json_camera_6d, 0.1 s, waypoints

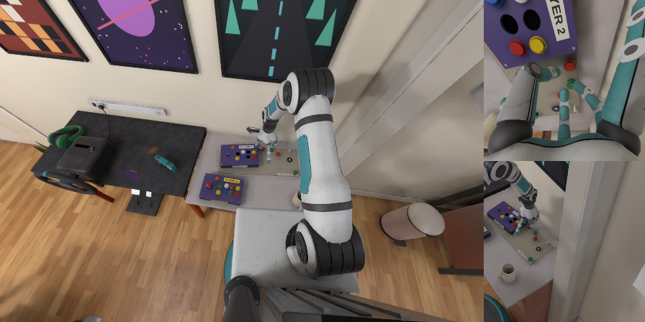R 132 -88 1075, -1 49 87, 91 -35 20, 31, tips 0 -24 146, 112 -36 130, 14 19 146, -14 19 147, -108 -35 134. Camera 971, 0 -48 -87
{"arm": {"position": [0.132, -0.088, 1.075], "rotation": [-0.409, -0.799, 0.441, 0.913, -0.354, 0.204], "gripper": 0.031, "thumb": [0.000, -0.024, 0.146], "index": [0.112, -0.036, 0.130], "middle": [0.014, 0.019, 0.146], "ring": [-0.014, 0.019, 0.147], "little": [-0.108, -0.035, 0.134]}}

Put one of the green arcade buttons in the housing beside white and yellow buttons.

{"arm": {"position": [0.158, -0.090, 1.080], "rotation": [-0.473, -0.771, 0.427, 0.881, -0.411, 0.233], "gripper": 0.031, "thumb": [0.000, -0.023, 0.146], "index": [0.112, -0.036, 0.130], "middle": [0.014, 0.019, 0.146], "ring": [-0.014, 0.019, 0.147], "little": [-0.110, -0.036, 0.132]}}
